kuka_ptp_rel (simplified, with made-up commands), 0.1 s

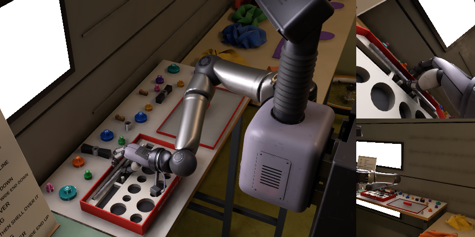R joints 83 26 62 125 -5 98 -66, 466 24 41, 61 1 -79, 79 1 61, 15, tips 13 26 105, 20 53 105, 5 53 105, -9 34 55. Torso joints 807. Base. Camera -88 762 914, 36 -70 -61, -89 -46 0

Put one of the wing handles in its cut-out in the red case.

PTP_REL {A1 0.11, A2 0.06, A3 0.01, A4 -0.39, A5 0.08, A6 -0.48, A7 0.02}
GRIP(14.8)
